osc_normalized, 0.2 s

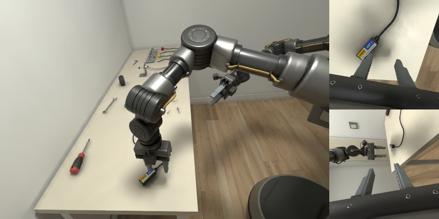R 455 260 156, 2 98 -21, 29 -21 -93, 45. L 413 619 72, 1 -2 -100, -80 -60 1, 50. Camera 49 812 606, 66 -48 -58, -65 -75 -13

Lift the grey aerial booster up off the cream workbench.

[0.073, 0.135, -0.073, 0.135, 0.175, -0.112, 0.18, 0.091, 0.021, -0.048, 0.023, -0.003, -0.326, 0.09]
